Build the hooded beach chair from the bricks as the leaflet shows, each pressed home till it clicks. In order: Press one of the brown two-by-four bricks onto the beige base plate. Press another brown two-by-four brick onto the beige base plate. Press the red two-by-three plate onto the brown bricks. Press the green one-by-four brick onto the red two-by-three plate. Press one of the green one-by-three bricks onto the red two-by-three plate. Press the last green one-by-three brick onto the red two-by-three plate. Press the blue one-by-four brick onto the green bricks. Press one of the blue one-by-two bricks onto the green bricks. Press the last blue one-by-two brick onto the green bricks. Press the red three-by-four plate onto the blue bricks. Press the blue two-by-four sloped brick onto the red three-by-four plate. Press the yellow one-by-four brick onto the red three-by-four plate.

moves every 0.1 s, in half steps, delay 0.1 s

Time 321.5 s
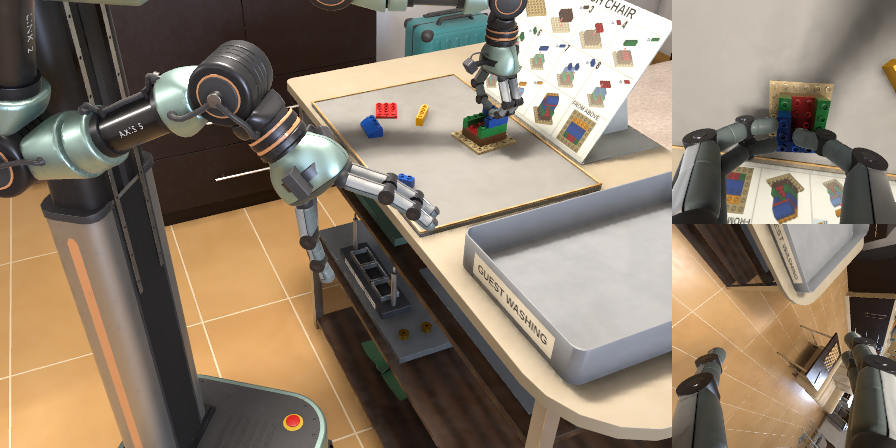C536 R505618400561577483577437488126t500425646i512574647m488574647e397600428 L572658556500600500453500588015t500518629i512486630m488486630e493589561

L455484465502460499500
L441494456500446500500
L434498449500438500500
L430502447500430500500
L428506444500422500500
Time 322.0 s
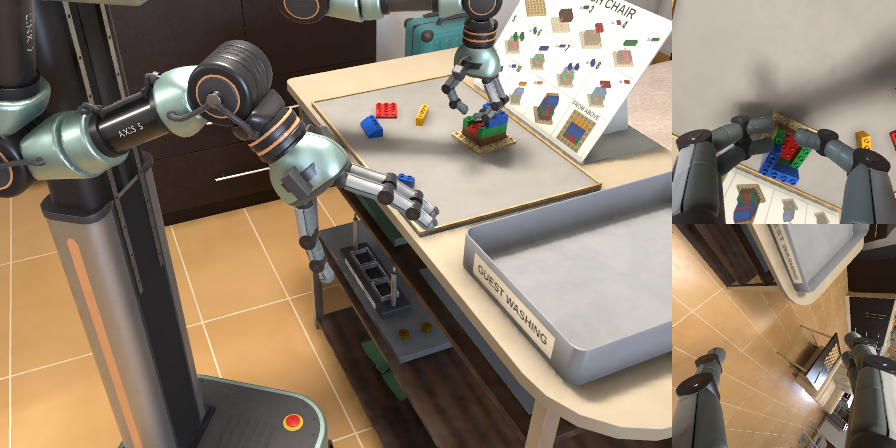C536 R505618400561577483577437488126t500425646i512574647m488574647e397600428 L558655546501600500419500558019t500519629i512483630m488483631e481595561

L427510446498418501500
L430514447498416501500
L434516449500416500500
L435516451500412500500
L444512459500418500500
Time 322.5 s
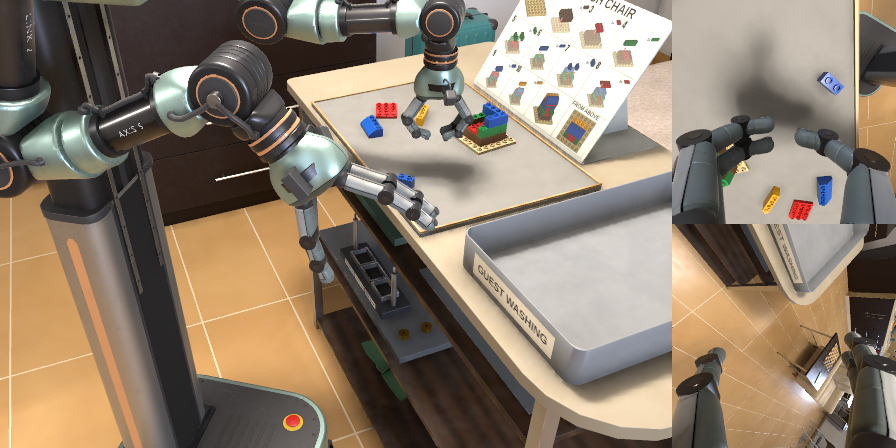C536 R505618400561577483577437488126t500425646i512574647m488574647e397600428 L539659531500600500401500483019t500519629i512483630m488483631e464602553

L450512462500422500500
L457510467498428501500
L463510472498434501500
L472512481500444500500
L479514485500452500500
